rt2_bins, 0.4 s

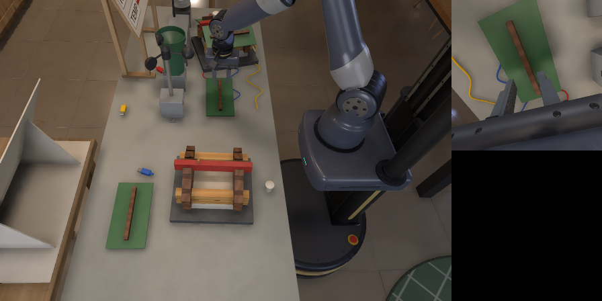R 438 -240 85, -1 -3 -100, 100 -7 -1, 36. Base. Camera 485 591 839, -6 -57 -82, -100 3 5

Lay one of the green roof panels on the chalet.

0 128 113 115 134 128 140 172 128 128 128
